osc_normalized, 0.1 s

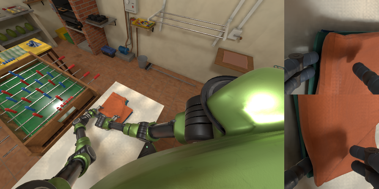R 461 71 61, 37 -56 -74, 46 -58 67, 48, tips 0 -32 144, 12 32 147, -12 34 147. L 621 187 55, 32 -49 -81, 50 -64 59, 48, tips 0 38 145, 12 -26 146, -12 -30 146. Base. Head -26 57. Camera 108 -16 969, 48 -24 -84, -43 -90 1

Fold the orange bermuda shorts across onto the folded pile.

[0.001, 0.003, 0.003, 0.000, 0.000, 0.000, 0.01, 0.000, -0.011, 0.001, 0.000, 0.000, 0.000, 0.000, 0.000, 0.000, 0.000, 0.001, 0.003, 0.000, 0.000, 0.000, -0.11, 0.000, -0.006, -0.001, 0.000, 0.000, 0.000, 0.000, 0.016, 0.002, 0.000, 0.000, 0.000, 0.000, 0.000]
